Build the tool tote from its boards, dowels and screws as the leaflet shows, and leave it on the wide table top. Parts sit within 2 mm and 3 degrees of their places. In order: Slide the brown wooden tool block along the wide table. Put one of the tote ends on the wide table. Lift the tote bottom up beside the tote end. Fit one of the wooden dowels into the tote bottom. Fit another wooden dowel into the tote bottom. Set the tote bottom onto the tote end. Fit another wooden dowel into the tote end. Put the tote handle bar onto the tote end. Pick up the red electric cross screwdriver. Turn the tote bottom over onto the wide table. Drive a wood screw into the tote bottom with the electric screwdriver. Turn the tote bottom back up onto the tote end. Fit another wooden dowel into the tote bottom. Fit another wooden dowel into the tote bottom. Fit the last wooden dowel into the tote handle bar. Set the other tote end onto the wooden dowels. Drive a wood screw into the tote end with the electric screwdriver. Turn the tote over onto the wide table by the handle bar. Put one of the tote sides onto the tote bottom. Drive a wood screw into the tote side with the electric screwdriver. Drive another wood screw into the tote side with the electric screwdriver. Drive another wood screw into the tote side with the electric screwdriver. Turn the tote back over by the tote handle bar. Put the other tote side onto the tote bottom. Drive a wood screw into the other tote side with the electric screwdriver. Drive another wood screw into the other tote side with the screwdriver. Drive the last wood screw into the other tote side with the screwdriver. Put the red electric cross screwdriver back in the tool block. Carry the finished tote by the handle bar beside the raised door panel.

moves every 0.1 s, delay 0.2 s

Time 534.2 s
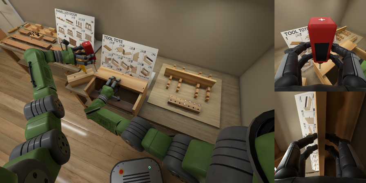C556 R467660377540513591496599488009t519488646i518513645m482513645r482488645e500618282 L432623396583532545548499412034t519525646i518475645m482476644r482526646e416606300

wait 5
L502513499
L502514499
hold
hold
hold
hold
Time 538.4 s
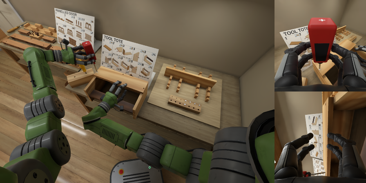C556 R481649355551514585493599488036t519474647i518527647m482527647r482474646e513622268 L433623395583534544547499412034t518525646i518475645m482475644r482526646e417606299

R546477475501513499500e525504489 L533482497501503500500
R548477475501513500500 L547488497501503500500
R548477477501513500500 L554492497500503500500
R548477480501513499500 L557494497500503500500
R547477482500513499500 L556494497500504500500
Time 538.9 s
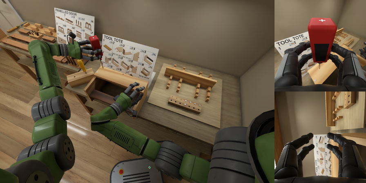C556 R505637342567514572491599489036t519474647i518526646m482526647r482474647e529623260 L448614394585534541544500410034t519525646i518475645m482475645r482526646e422607298

R548476485500514500500 L555494497501504500500
R549475488501514500500 L555494497501504500500
R550475489501514499500 L555497495500503500500
R550475490500513499500 L555497493500503499500
R550475490500513499500 L554501489500503499500
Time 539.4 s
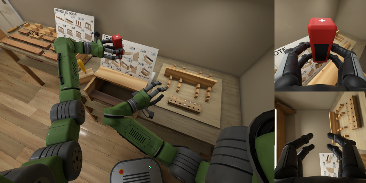C556 R530624334582514556489599491036t519474647i518526646m482526647r482474647e540622254 L477612393587534535538500407034t519525646i518475645m482475645r482526646e435611297

R549475490500514499500 L552503486500504500500
R549475490501514499500 L551506484500504500500
R549474491501513500500 L551507483500504500500
R549474494500513500500 L551508482501504500500
R549474498500513499500 L552508481501503500500
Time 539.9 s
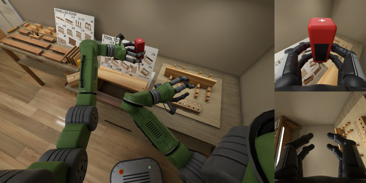C556 R556611329592514536487599494036t519474647i518526646m482526647r482474647e547619250 L505614387589534529532499405034t519525646i518475645m482475645r482526646e447615294

R549475503500513499500 L551508481500503499500
R549474506500513499500 L550508481500504499500
R549474507501513499500 L547511479500504500500
R548474507501512499500e497495513 L545515476500503500500e517513490
R544476506500511500500 L543517472500503500500
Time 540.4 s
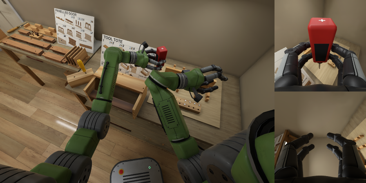C556 R582598329598514513486599497036t519474647i518526646m482526647r482474647e545615252 L533619377591534524525500403034t519525646i518475645m482475645r482526646e458618290

R540477505500511500500 L542518470500504500500
R535480505500509499500 L541518469500504499500
R531483504500507499500 L540519470500503499500
R525485503500506499500 L537518472500503500500
R520487502501505500500 L533515474500503500500
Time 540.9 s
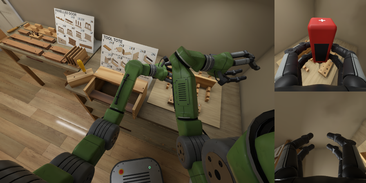C556 R603587332599514493486599499036t519474647i518526646m482526647r482474647e545611265 L556630362592534518519499402034t519525646i518475645m482475645r482526646e467624283

R515491501501504500500 L528513478500502500500
R510493500 L524511481500502500500
R505496500500501499500 L521508483
L517507486501502499500
R499499498 L512505489t500462480i499550470m499549470r499450469
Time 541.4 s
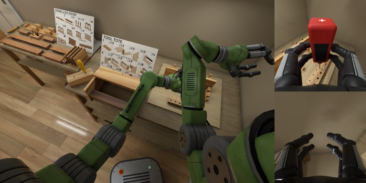C556 R612582334598514486486599501036t519474647i518526646m482526647r482474647e547608273 L572638351593534514515499401034t519525646i518475645m482475645r482526646e472627278

L508502492500501500500
L503500495
L500499498
hold
hold
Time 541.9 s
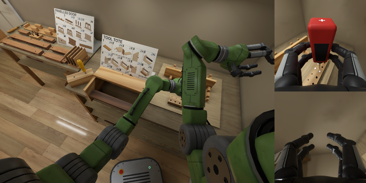C556 R613582334598513485487599501036t519474647i518526646m482526647r482474647e547608274 L578640347593534512513500401034t519525646i518475645m482475645r482526646e475627276

hold
hold
R497499498 L497498499
R496499498
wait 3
L498506498
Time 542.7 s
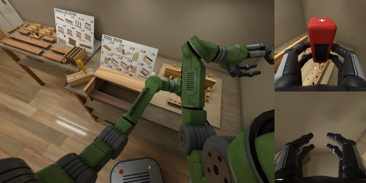C556 R612582334598513485487599501036t519474647i518526646m482526647r482474647e547608274 L577640347593534512513500401034t519525646i518475645m482475645r482526646e475627276

L498514497
L498516497499499499500
L498511498
L498508498500500500500
L498506499
